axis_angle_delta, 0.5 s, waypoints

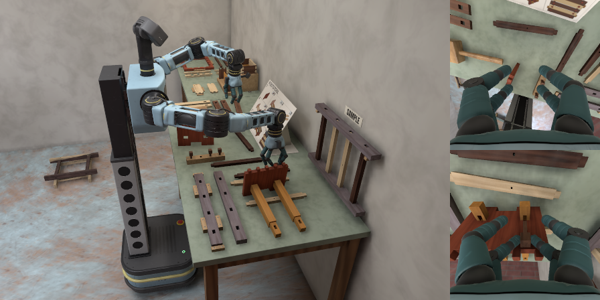R 573 -305 132, 1 -15 -99, 99 10 -1, 51, tips 18 -34 131, 19 33 131, -19 15 130, -19 -14 129. L 459 79 292, -3 12 -99, 28 -95 -12, 42, tips 19 29 131, 19 -29 131, -19 -29 131, -19 29 131. Base. Camera 115 -1537 1010, 16 83 -53, 98 -19 0

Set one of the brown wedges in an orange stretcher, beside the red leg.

right position: 0.0 0.0 -0.7; rotation: -0.46 -0.85 0.25 0.3; gripper: 5.2; thumb: 0.0 0.0 0.0; index: 0.0 0.0 0.0; middle: 0.0 -1.6 -0.7; ring: 0.0 1.5 -0.7
left position: 0.0 0.1 0.0; gripper: 4.2; index: 0.0 0.0 0.0; middle: 0.0 0.0 0.0; ring: 0.0 0.0 0.0
base: 0.0 0.0 0.0
